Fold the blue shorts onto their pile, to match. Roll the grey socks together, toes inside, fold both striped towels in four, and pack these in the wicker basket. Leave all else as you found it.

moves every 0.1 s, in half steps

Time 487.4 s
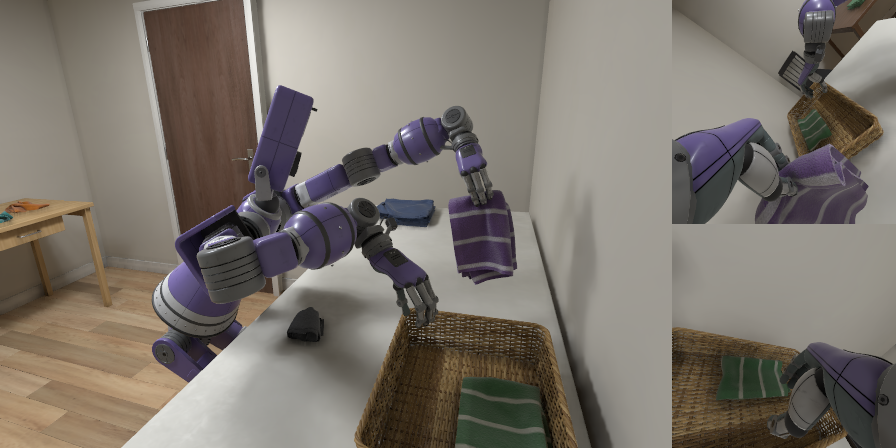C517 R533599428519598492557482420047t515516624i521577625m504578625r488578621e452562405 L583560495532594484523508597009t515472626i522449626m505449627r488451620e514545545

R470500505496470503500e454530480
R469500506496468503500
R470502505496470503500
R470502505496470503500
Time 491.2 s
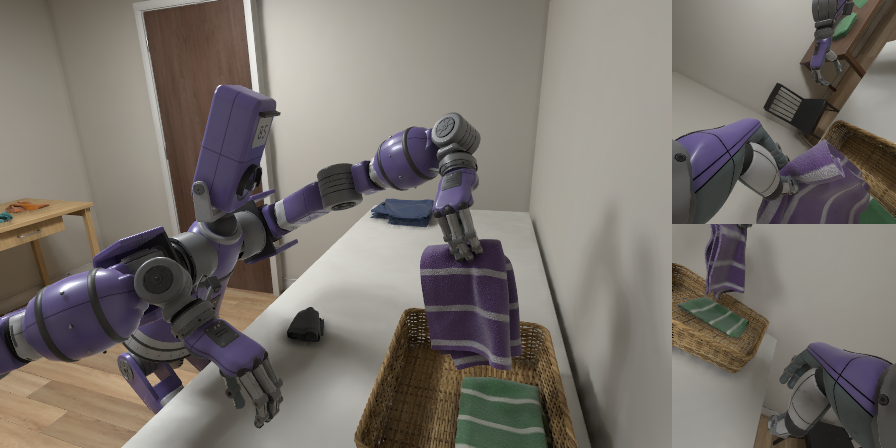C517 R463601372515599491586483451047t515516624i521577625m504578625r488578621e364577369 L549560409525594476552508585008t517472626i521448626m505449627r488451620e498545478

hold
hold
hold
hold
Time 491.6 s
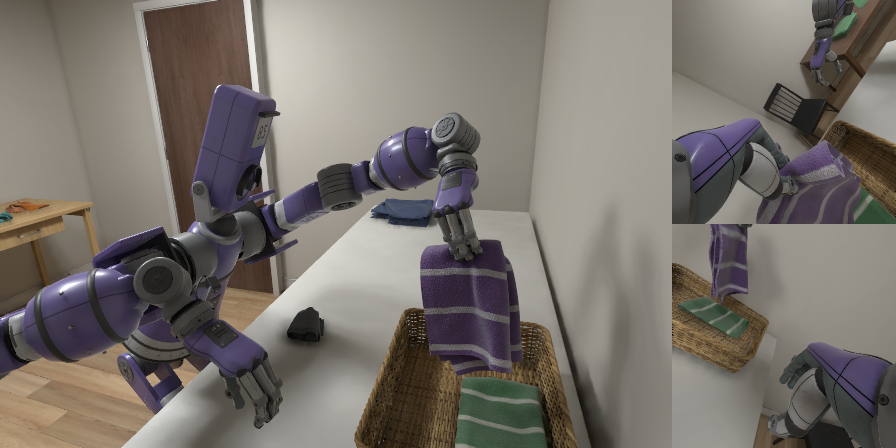C517 R463601372515599491586483451047t515516624i521577625m504578625r488578621e364577369 L549560409525594476552508585008t517472626i521448626m505449627r488451620e498545478

hold
hold
hold
hold
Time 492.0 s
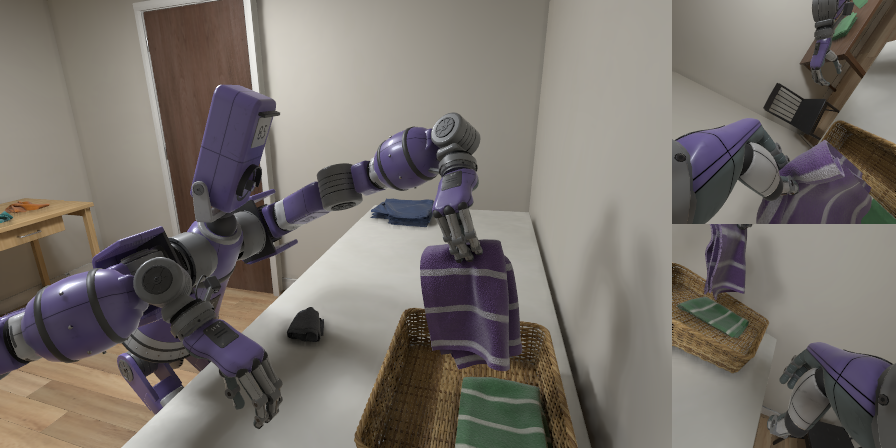C517 R463601372515599491586483451047t515516624i521577625m504578625r488578621e364577369 L549560409525594476552508585008t517472626i521448626m505449627r488451620e498545478

hold
hold
hold
hold
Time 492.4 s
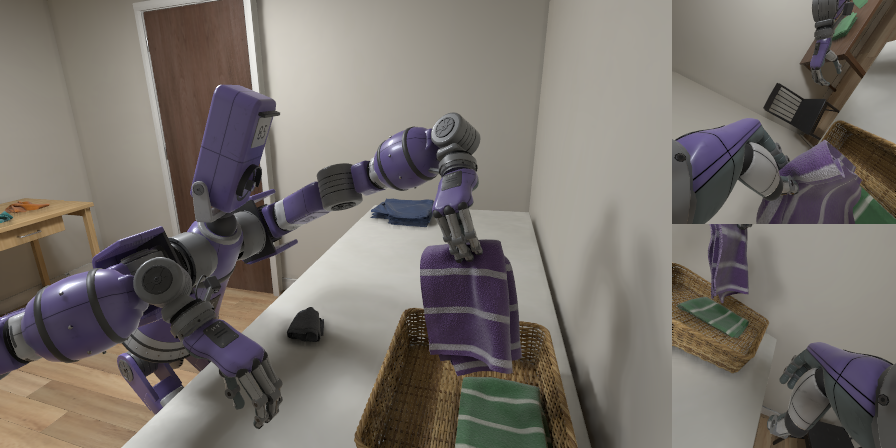C517 R463602372515599491586483451047t515516624i521577625m504578625r488578621e364577369 L549560409525594476552508585008t517472626i521448626m505449627r488451620e498545478

hold
hold
hold
hold
